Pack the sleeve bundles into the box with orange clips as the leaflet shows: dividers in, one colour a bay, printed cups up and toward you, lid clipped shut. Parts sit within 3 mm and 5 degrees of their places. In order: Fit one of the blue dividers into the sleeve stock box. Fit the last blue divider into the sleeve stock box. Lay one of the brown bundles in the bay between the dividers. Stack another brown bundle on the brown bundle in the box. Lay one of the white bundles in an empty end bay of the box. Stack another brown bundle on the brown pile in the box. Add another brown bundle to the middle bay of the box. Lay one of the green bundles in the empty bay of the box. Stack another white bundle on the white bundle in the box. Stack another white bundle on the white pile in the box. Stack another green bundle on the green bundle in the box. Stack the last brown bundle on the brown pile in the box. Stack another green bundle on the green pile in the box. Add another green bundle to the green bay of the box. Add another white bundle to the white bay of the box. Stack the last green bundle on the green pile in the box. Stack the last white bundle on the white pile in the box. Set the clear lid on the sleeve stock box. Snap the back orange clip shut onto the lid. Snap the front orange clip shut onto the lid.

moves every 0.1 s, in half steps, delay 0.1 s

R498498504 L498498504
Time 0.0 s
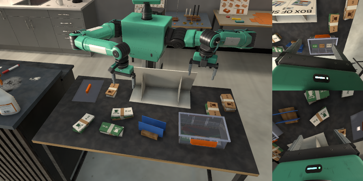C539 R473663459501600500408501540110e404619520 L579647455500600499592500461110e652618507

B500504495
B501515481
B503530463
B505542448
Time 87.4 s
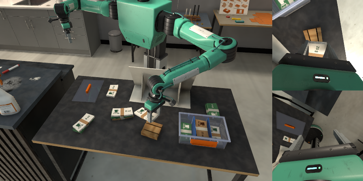C539 R366645581500600500455500590110e370604672 L517685416499600495428496431063e599605452

L627468480483542490500
L626466482482542491500
L624466481481540493500
L622466480480540495500
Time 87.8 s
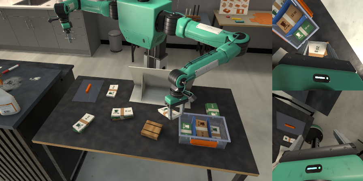C539 R366645581500600500455500590110e370604672 L545677411503598481410495457063e620606467

L620466479479542497500
L621466482480542500500e570516604
L621468482480542500500e560526603
L619472481479542501500
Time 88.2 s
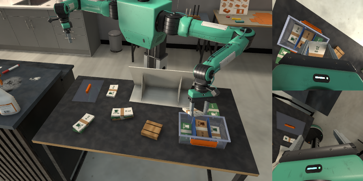C539 R366645581500600500456500590110e370604672 L572670407497594467401493487063e637608489

L617482482479542503500
L607510484481538502500
L588536486486530502500e518516555
L553546492490518502500e507518528
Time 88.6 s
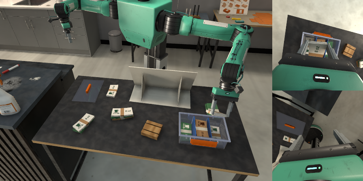C539 R366645581500600500456500590110e370604672 L596670404485589456402492517063e646612509

L521542499496508500500
L504524502
hold
hold
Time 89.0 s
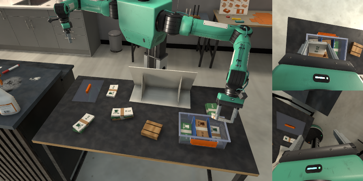C539 R366645580500600500455500590110e369604672 L601677403482587455403492523063e647614512

hold
L505516504499500502500
L507538503498498504500
L505556503
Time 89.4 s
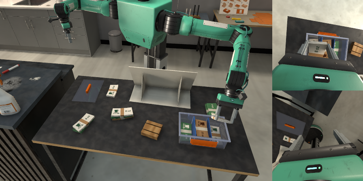C539 R366645581500600500455500590110e370604672 L601680403481587455403491523063e647614512

L502562501e495508487
L501558503
L501548503
L500536504
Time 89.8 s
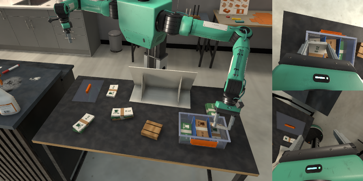C539 R366645581500600500455500590110e370604672 L602693403481587454403491523063e646615510

L501520503
L501508503
L501502503500500500504
L501500503
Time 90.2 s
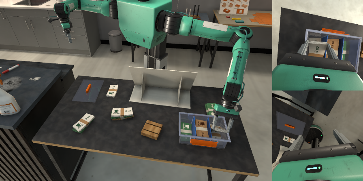C539 R366645581500600500455500590110e370604672 L602697403481587454403491523063e645615508

hold
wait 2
L501498503500500500523
hold
hold
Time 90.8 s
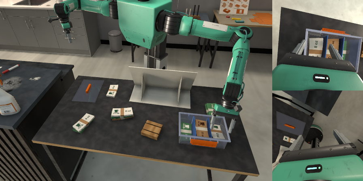C539 R366645581500600500456500590110e370604672 L602697403481587454403491523083e645615508

hold
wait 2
L495480506500498500500
L483464517503492499500e505500513
L455470543510476498500e503500508
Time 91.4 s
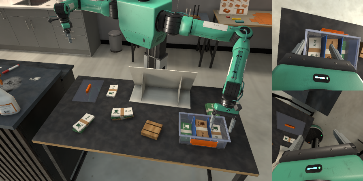C539 R366645581500600500455500590110e370604672 L601695404482587454403491521086e645615509

L426484567517460497500e499496493
L409496581520452496500e491494472
L403504585521448499500e481498451
L400506581522446501500e473496434
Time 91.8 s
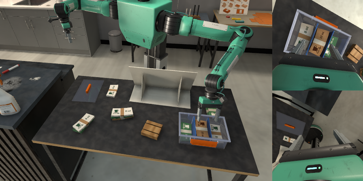C539 R366645581500600500456500590110e370604672 L587692415494592460400492496086e645614507

L397508578523446502500e464492417
L393508573522448504500e450478399
L388508569522446506500e436470388
L383508565522446510500
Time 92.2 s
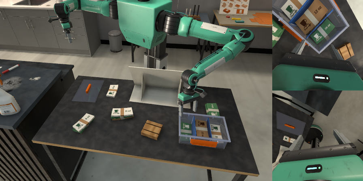C539 R366645581500600500455500590110e370604672 L561694433505597476412493453086e638612491

L382506559521446512500
L380506554518446513500
L376508548517446515500
L374508542517448517500
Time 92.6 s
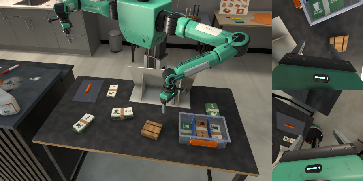C539 R366645581500600500455500590110e370604672 L535696445503600492438495421086e621607468

L371506539514448518500
L369506534511448519500
L369504529509448519500
L374504523506450520500
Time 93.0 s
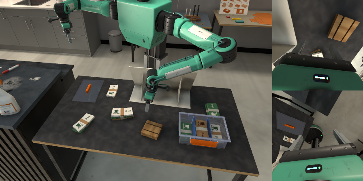C539 R366645581500600500455500590110e370604672 L510698452493600500469498405086e599606452

L385504519504454520500
L412502514503466517500
L444500507501478512500
L473498501501490507500
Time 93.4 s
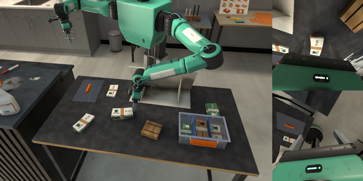C539 R365645581500600500455500590110e370604672 L485699456480598499500500400086e582610445

hold
hold
hold
L502500501
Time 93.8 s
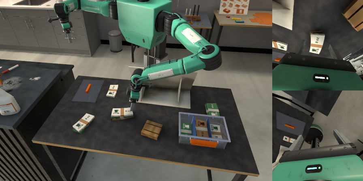C539 R366645581500600500455500590110e370604672 L482699456478597499505500400086e580610444

hold
L502500501
L503500499
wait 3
L501518503
L498538504
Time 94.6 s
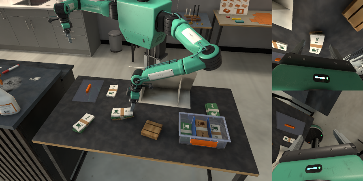C539 R366645581500600500455500590110e370604672 L482700456477597499505500400086e580610444

L496552503e476522495
L497558501500498500500e469520494
L499548502e478518496
L501530503
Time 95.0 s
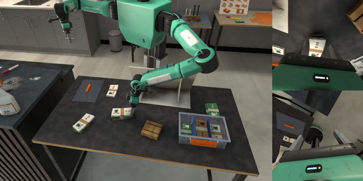C539 R366645581500600500455500590110e370604672 L481709456478597499505500400086e575615443

L502514501
hold
hold
hold
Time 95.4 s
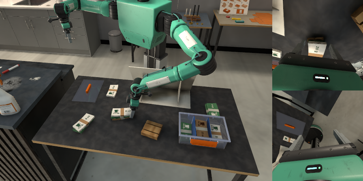C539 R366645581500600500455500590110e370604672 L481715456478597499506500400086e574617443

hold
hold
L502496501
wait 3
L502498501500500500470
hold
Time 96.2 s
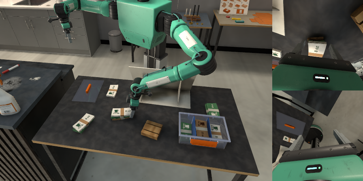C539 R366645581500600500455500590110e370604672 L481714456477597499506500400086e574616443

hold
hold
L504486502
L506462501498502499500
